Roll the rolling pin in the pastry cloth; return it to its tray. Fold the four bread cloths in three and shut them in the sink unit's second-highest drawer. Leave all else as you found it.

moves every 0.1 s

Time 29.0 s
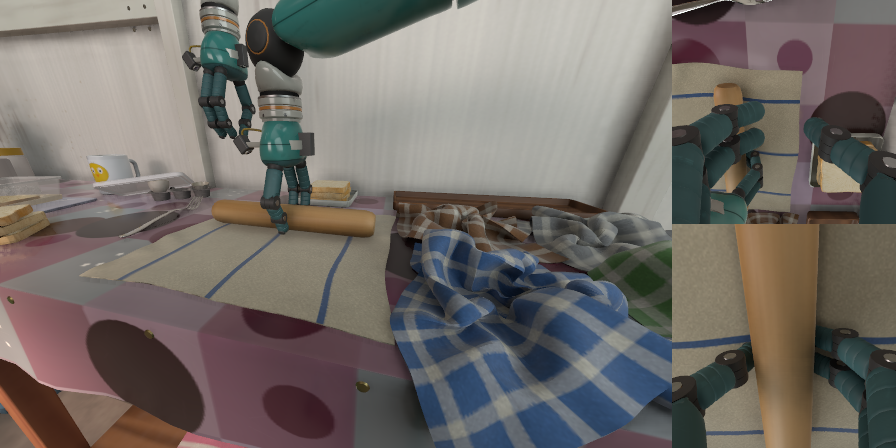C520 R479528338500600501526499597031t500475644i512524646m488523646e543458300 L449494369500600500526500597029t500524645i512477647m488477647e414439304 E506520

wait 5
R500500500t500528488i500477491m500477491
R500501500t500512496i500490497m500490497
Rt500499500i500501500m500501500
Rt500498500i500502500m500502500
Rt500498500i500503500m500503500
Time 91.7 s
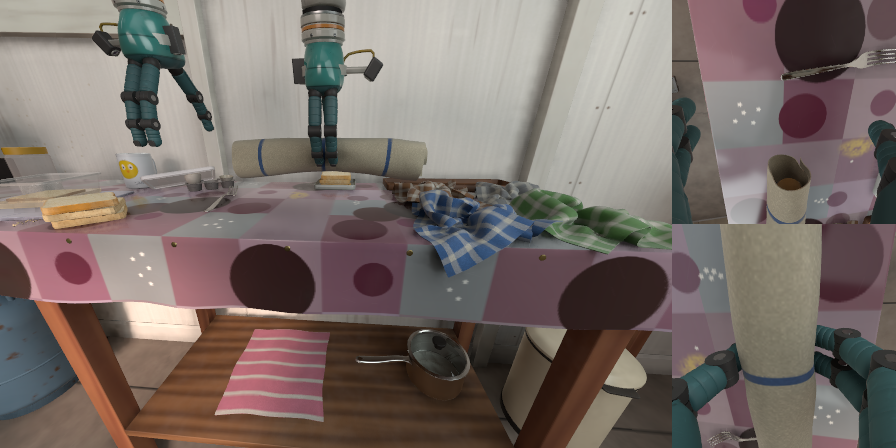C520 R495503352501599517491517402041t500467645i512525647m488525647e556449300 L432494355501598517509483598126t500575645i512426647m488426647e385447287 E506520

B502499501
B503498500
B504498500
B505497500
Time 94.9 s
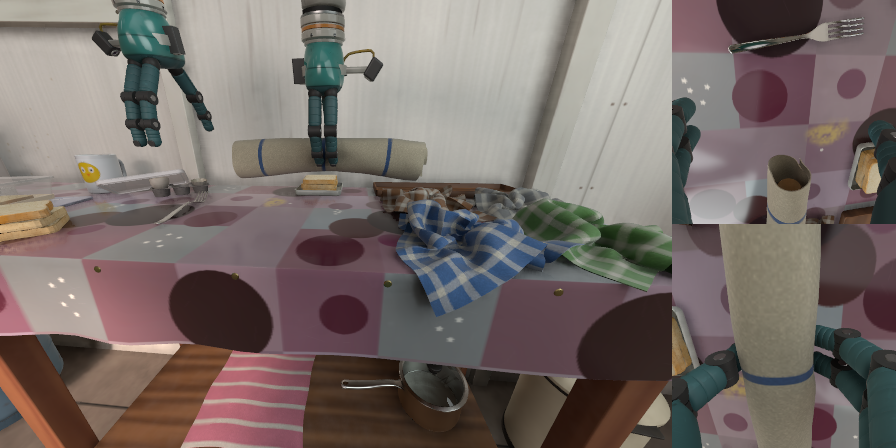C520 R495503352502599517491517402041t500467645i512525646m488525647e556449300 L432494355501598517509483598126t500575645i512426647m488426647e385447287 E506520

B509495500
B509495501
B508496501
B507496500
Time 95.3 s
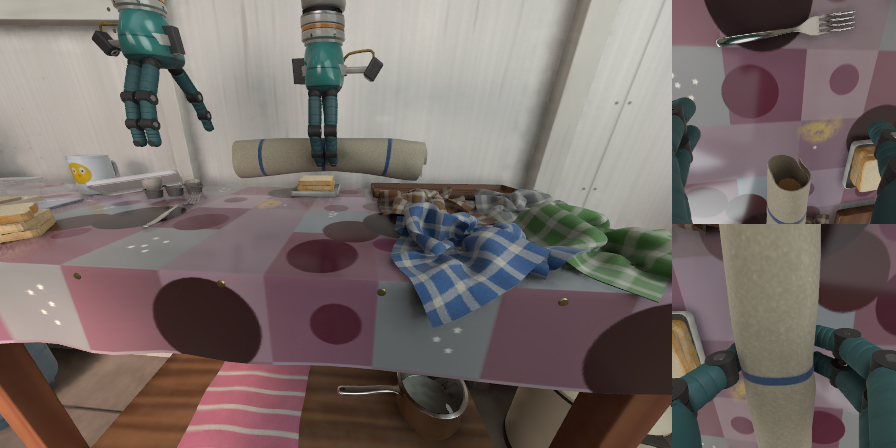C520 R495503352502599517491517402041t500467645i512525647m488525647e556449301 L432494355501598517509483598126t500575645i512426647m488426647e385447288 E506520

B507496500
B506497500
B505497500
B504498500
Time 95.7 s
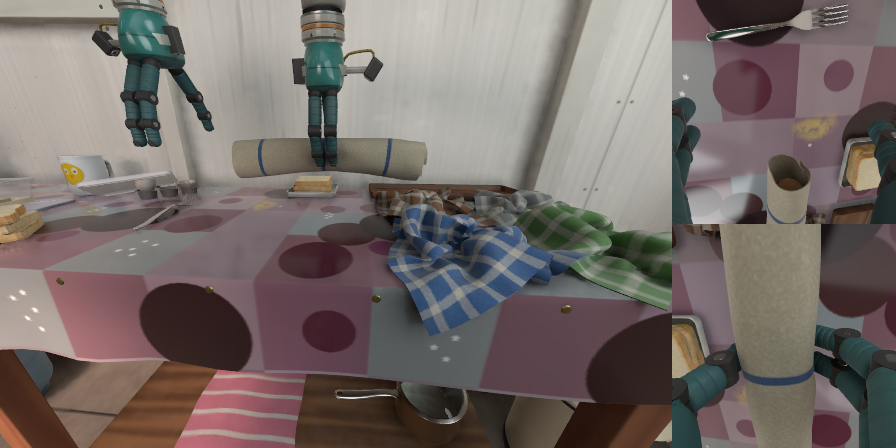C520 R495503352501599517491517402041t500467645i512525647m488525647e556449300 L432494355501598517509483598126t500575645i512426647m488426647e385447288 E506520

hold
B501499500
R499499499
B501499500
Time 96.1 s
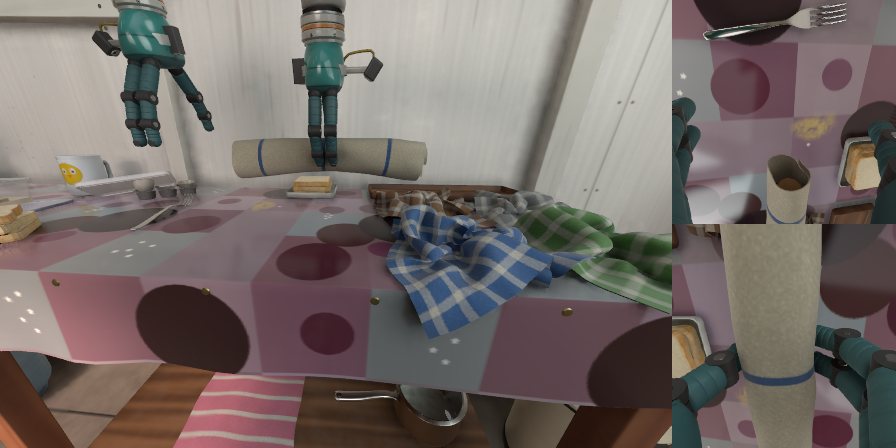C520 R495503352502599517491517402041t500467645i512525647m488525647e556449300 L432494355501598517509483598126t500575645i512426647m488426647e385447287 E506520

B503499500
B504498501
B505497501
B506497500
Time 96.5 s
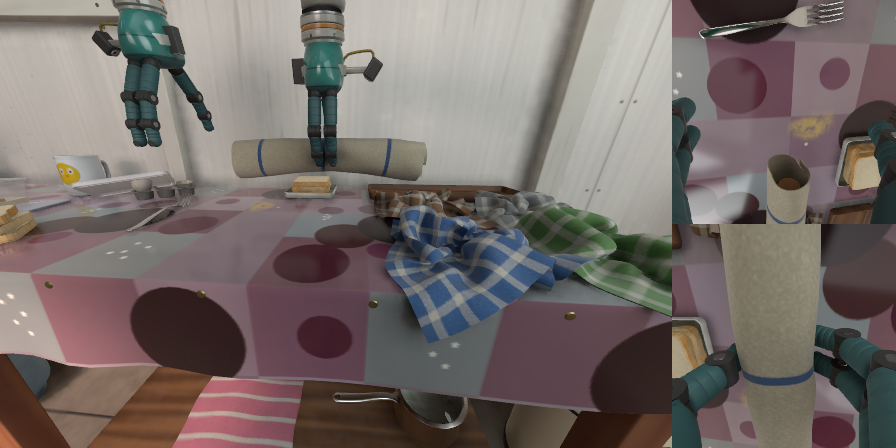C520 R495503352502599517491517402041t500467645i512525647m488525647e556449300 L432494355501598517509483598126t500575645i512426647m488426647e385447288 E506520

B507496500
B508496500
B508496500
B508495500
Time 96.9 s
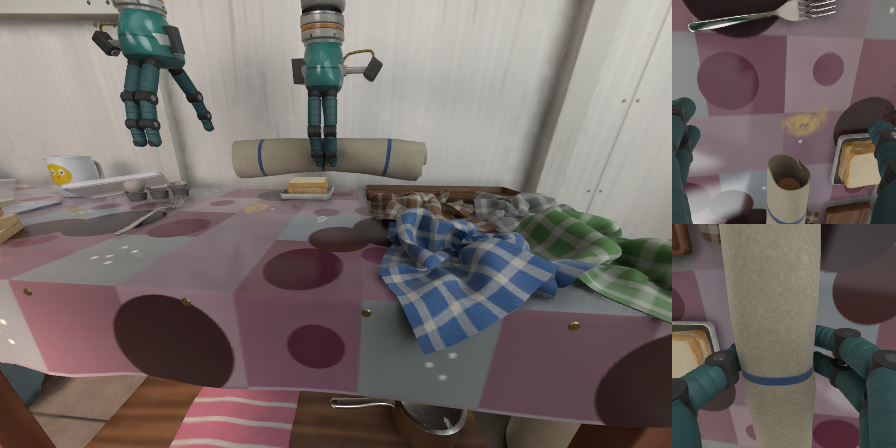C520 R495503352502599517491517402041t500467645i512525647m488525647e556449300 L432494355501598517509483598126t500575645i512426647m488426647e385447287 E506520

B509495501
B509495501
B509495500
B509495500
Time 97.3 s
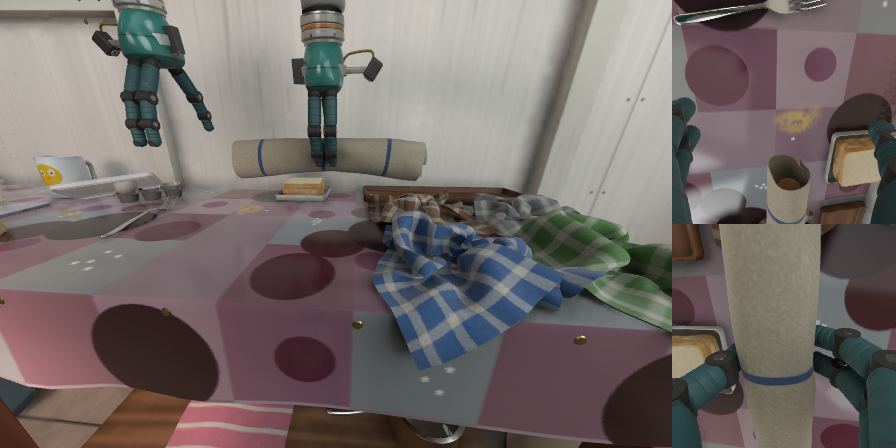C520 R495503352502599517491517402041t500467645i512525647m488525647e556449300 L432494355501598517509483598126t500575645i512426647m488426647e385447287 E506520

B508496500
B507496500
B506496500
B506497501
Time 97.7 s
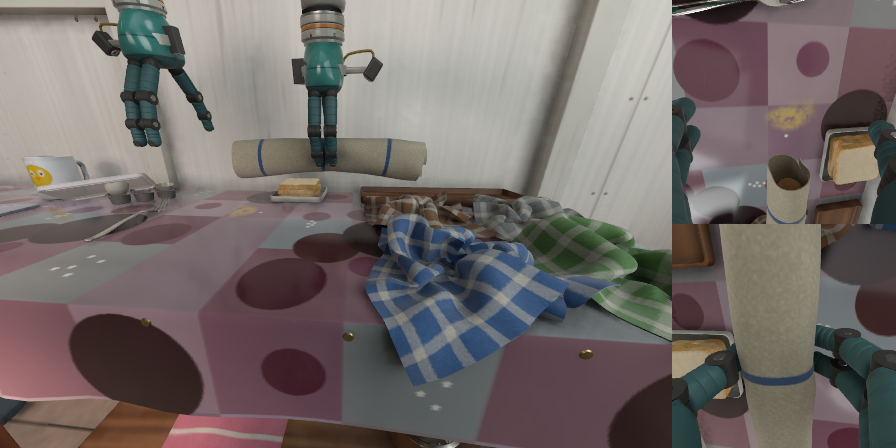C520 R495503352502599517491517402041t500467645i512525646m488525647e556449300 L432494355501598517509483598126t500575645i512426647m488426647e385447287 E506520

B505498501
B504498500
hold
hold
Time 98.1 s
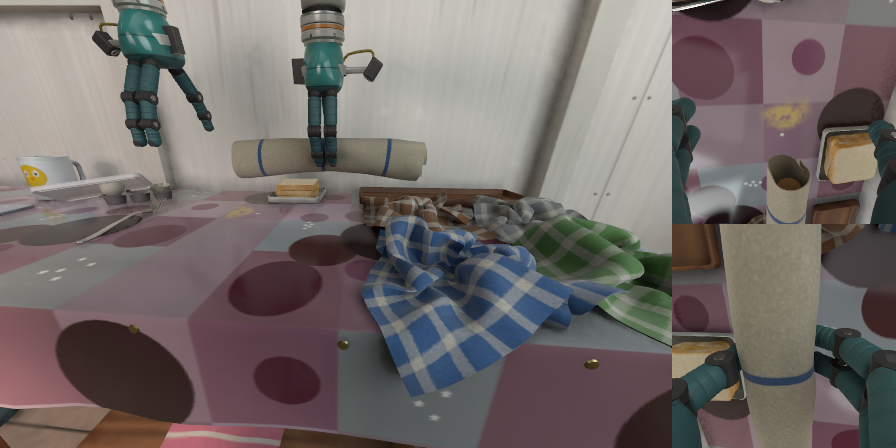C520 R495503352502599517491517402041t500467645i512525647m488525647e556449300 L432494355501598517509483598126t500575645i512426647m488426647e385447287 E506520

B501499500
B503498500
B504498500
B506497500
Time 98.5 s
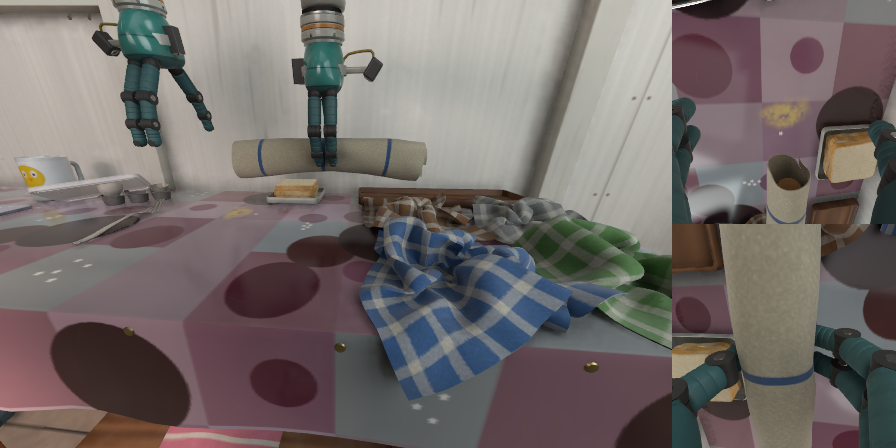C520 R495503352502599517491517402041t500467645i512525647m488525647e556449300 L432494355501598517509483598126t500575645i512426647m488426647e385447287 E506520

B507496501
B508495501
B509495500
B508496500
